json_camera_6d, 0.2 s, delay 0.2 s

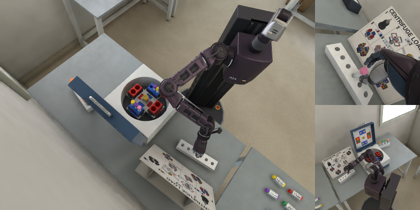R 227 250 1078, -10 38 92, -18 90 -39, 32, tips 12 17 105, 20 61 105, 6 61 106, -8 34 56, -18 33 50. Base. Camera 1932, 10 -38 -92
{"arm": {"position": [0.227, 0.250, 1.078], "rotation": [0.978, 0.206, 0.019, -0.182, 0.901, -0.394], "gripper": 0.032, "thumb": [0.012, 0.017, 0.105], "index": [0.020, 0.061, 0.105], "middle": [0.006, 0.061, 0.106], "ring": [-0.008, 0.034, 0.056], "little": [-0.018, 0.033, 0.050]}, "base": [0.000, 0.000, 0.000]}

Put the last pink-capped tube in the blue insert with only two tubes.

{"arm": {"position": [0.226, 0.253, 1.084], "rotation": [0.978, 0.206, 0.020, -0.182, 0.899, -0.397], "gripper": 0.017, "thumb": [0.012, 0.024, 0.105], "index": [0.020, 0.054, 0.105], "middle": [0.006, 0.052, 0.106], "ring": [-0.008, 0.033, 0.056], "little": [-0.017, 0.033, 0.050]}, "base": [0.000, 0.000, 0.000]}
